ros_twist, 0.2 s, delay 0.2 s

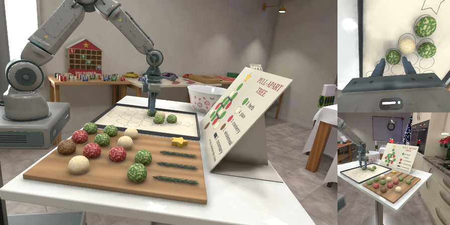R 550 25 37, 0 0 -100, 3 -100 0, 49. Base. Camera 412 -912 303, 22 93 -28, 97 -20 10

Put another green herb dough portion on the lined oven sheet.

twist: {linear: {x: -0.038, y: -0.227, z: 0.030}, angular: {x: 0.03, y: 0.03, z: 0.11}}
gripper: {position: 0.060}
cmd_vel: {linear: {x: 0.000, y: 0.000}, angular: {z: 0.00}}
